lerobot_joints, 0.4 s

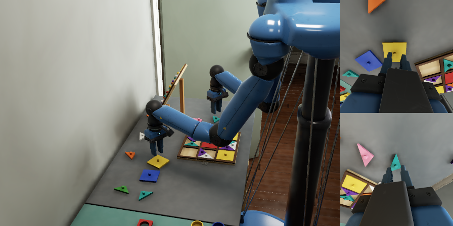R joints 30 -9 120 0 -110 10, 333 -358 859, 0 0 -100, -64 -77 0, 25. L joints -17 20 84 0 -104 -20, 536 78 858, 0 0 -100, -60 -80 0, 25. Torso joints 706. Base. Camera 61 1460 1858, 25 -84 -48, -97 -26 -4
{"right_j1.pos": 29.6, "right_j2.pos": -9.3, "right_j3.pos": 119.6, "right_j4.pos": 0.0, "right_j5.pos": -110.1, "right_j6.pos": 10.0, "right_grip.pos": 27, "left_j1.pos": -17.1, "left_j2.pos": 19.9, "left_j3.pos": 84.1, "left_j4.pos": -0.2, "left_j5.pos": -103.8, "left_j6.pos": -19.8, "left_grip.pos": 27, "t1.pos": 706.3, "forward.pos": 0.0, "left.pos": 0.0, "turn_left.pos": 0.0}

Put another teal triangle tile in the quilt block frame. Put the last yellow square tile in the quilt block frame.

{"right_j1.pos": 29.2, "right_j2.pos": -9.4, "right_j3.pos": 118.8, "right_j4.pos": -0.1, "right_j5.pos": -109.1, "right_j6.pos": 10.3, "right_grip.pos": 27, "left_j1.pos": -16.8, "left_j2.pos": 19.7, "left_j3.pos": 83.2, "left_j4.pos": -0.1, "left_j5.pos": -102.9, "left_j6.pos": -20.1, "left_grip.pos": 27, "t1.pos": 706.2, "forward.pos": 0.0, "left.pos": -0.1, "turn_left.pos": 0.0}
